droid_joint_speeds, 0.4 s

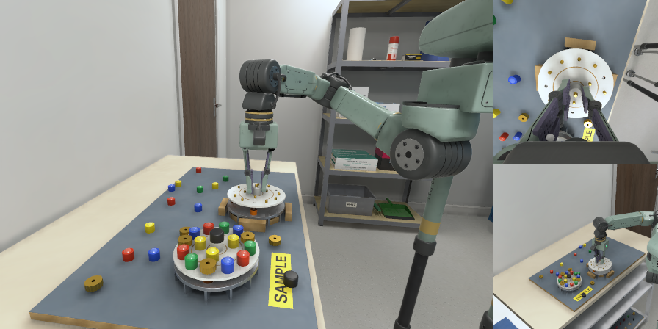R joints 65 108 -74 124 -66 93 -34, 596 10 92, 0 0 -100, -99 -12 0, 20. Torso joints 618. Base. Camera 542 596 315, 13 -95 -28, -99 -14 2

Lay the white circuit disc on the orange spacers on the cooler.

[0.00, -0.02, -0.05, 0.03, -0.05, -0.03, 0.01, 1.00, 0.000, 0.000, 0.000, 0.000]
